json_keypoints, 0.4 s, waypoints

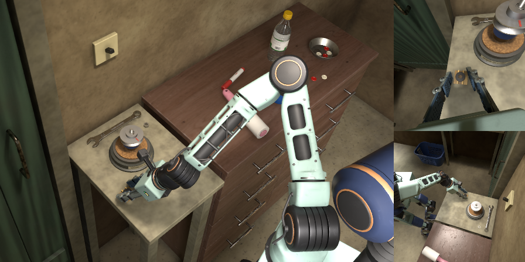R 527 29 911, 59 3 -81, 5 -100 0, 44. Camera 82 629 2141, 25 -58 -78, -86 -51 10
{"arm": {"points": [456.9, 25.4, 1008.5, 525.5, 61.2, 911.3, 528.9, -2.8, 911.3]}}

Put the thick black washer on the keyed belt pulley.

{"arm": {"points": [457.1, 25.0, 1008.6, 526.3, 46.4, 911.4, 528.1, 12.2, 911.2]}}
